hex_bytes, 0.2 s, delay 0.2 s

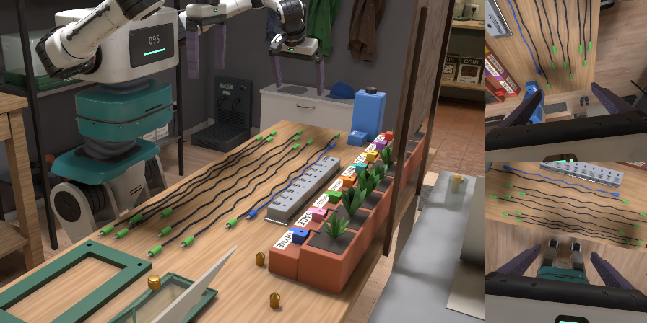R -87 275 1294, 0 100 0, -43 0 -90, 128. L 184 363 1487, 20 90 38, -86 -3 51, 128. Base. Camera 1412, 1 38 92, 100 -2 0

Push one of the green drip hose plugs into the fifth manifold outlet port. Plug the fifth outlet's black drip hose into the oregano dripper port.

8008008008008008000006EF7C07F98106E17EE000800800800
